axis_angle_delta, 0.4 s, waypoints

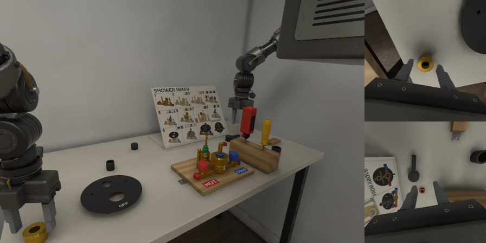R 540 -260 112, 0 0 -100, -97 -26 0, 40. L 377 571 40, 0 0 -100, -48 -88 0, 59. Base. Camera -74 506 386, 79 -54 -29, -56 -83 4

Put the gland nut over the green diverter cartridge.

right position: 0.0 0.0 0.0; rotation: 0.07 -1.00 -0.06 0.1
left position: 0.0 0.0 -1.7; rotation: 0.00 -0.99 0.11 0.1
base: 0.0 0.0 0.0
